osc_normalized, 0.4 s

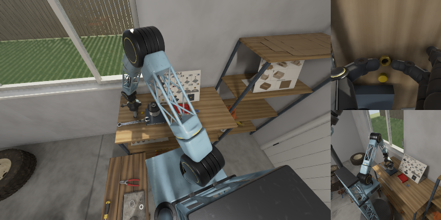R 665 235 12, 6 -1 -100, 98 -19 6, 22, tips 0 -24 158, 30 97 175, 0 21 161, -30 98 175. Camera 10 179 854, 57 -20 -80, -33 -94 0

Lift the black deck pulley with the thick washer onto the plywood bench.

[0.000, 0.000, 0.265, 0.000, 0.000, 0.000, 0.52, 0.000, -0.016, 0.000, 0.000, 0.119, -0.077, 0.000, 0.029, -0.006, 0.000, 0.123, -0.079]
